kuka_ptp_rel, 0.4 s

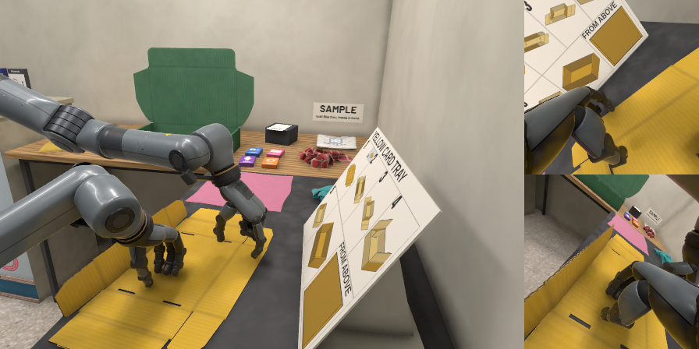R joints 23 15 -24 99 44 -80 -29, 556 -42 19, -1 0 -100, 41 91 0, 23, tips 17 27 124, 25 66 125, 6 67 124, -14 67 121. L joints 59 9 -36 49 36 -67 13, 720 26 38, -17 7 -98, -90 39 19, 44, tips 17 -4 122, 27 -87 123, 6 -44 75, -13 -40 67. Torso joints 633. Base. Camera 720 -631 444, 7 93 -35, 100 -7 1

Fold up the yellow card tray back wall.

R: GRIP(25.4)
L: PTP_REL {A1 0.10, A2 -0.19, A3 -0.08, A4 -0.23, A5 -0.03, A6 0.10, A7 0.08}
L: GRIP(45.4)
